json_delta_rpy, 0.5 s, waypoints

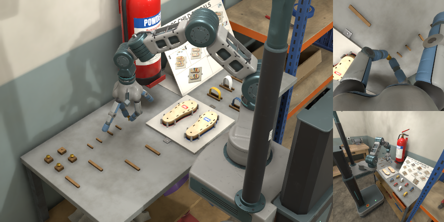R 529 76 99, 0 0 -100, 100 0 0, 10, tips 0 -14 157, 119 0 143, 0 15 158, -116 0 145. Base. Camera -504 1022 1263, 52 -58 -63, -74 -67 0

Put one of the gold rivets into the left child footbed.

{"arm": {"position": {"x": -55.6, "y": -108.7, "z": -10.7}, "rotation": {"roll": 0.0, "pitch": 0.1, "yaw": -0.4}, "grip": 0.00, "thumb": {"thumb_x": 0.0, "thumb_y": 2.6, "thumb_z": -1.1}, "index": {"index_x": 0.2, "index_y": 0.0, "index_z": -0.4}, "middle": {"middle_x": 0.0, "middle_y": -4.4, "middle_z": -1.9}, "ring": {"ring_x": -0.1, "ring_y": 0.0, "ring_z": -0.1}}}
